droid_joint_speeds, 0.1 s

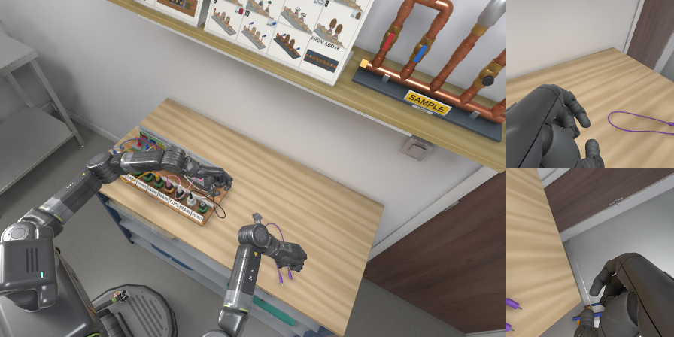R joints 114 35 -100 72 50 -95 60, 650 -356 1050, -4 -42 -91, 82 -53 21, 8, tips 17 30 106, 18 63 107, 6 43 74, -10 40 65, -21 39 59. L joints 92 25 -60 81 73 -63 66, 627 -9 1082, -3 -68 -73, -100 4 0, 7, tips 17 -31 106, 18 -63 108, 6 -43 74, -10 -40 66, -21 -39 59. Torso joints 222. Base. Camera 291 -411 2035, 43 36 -83, 75 -65 10

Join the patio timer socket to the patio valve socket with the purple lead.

[-0.32, -0.12, -0.11, -0.12, -0.10, 0.02, -0.09, 0.97, 0.000, 0.036, -0.025, 0.012, -0.066, -0.031, 0.000, -0.010, -0.015, 0.000, 0.000, -0.024, -0.009, 0.000, -0.014, 0.00, 0.00, 0.00, 0.00, 0.00, 0.00, 0.00, 0.92, 0.000, 0.000, 0.000, 0.000, 0.000, 0.000, 0.000, 0.000, 0.000, 0.000, 0.000, 0.000, 0.000, 0.000, 0.000, 0.000, 0.000, 0.000, 0.00]
